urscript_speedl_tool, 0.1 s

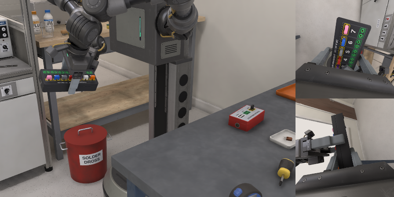R -241 363 1035, -17 27 -95, -37 87 32, 35. L -261 362 1007, -36 88 32, -39 -45 80, 88. Camera 505, 0 39 92, 100 0 0

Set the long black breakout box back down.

speedl(in_tool([0.000, 0.000, 0.000, 0.00, 0.00, 0.00]), a=5) # right
rq_move(254) # right
speedl(in_tool([0.000, 0.000, 0.000, 0.00, 0.00, 0.00]), a=5) # left
rq_move(50) # left
